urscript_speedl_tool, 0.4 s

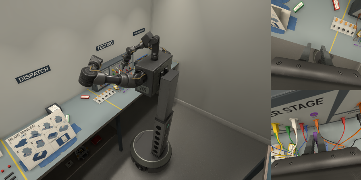R -170 1029 1823, -35 89 28, 62 0 78, 11. L -381 818 1113, -24 96 15, 55 0 84, 30. Base. Camera 1231, 0 61 79, 100 0 0

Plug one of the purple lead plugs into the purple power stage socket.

speedl(in_tool([0.030, 0.012, 0.010, 0.00, 0.04, 0.00]), a=5) # right
rq_move(255) # right
speedl(in_tool([0.000, 0.000, 0.000, 0.00, 0.00, 0.00]), a=5) # left
rq_move(186) # left
set_base([0.000, 0.000, 0.000])
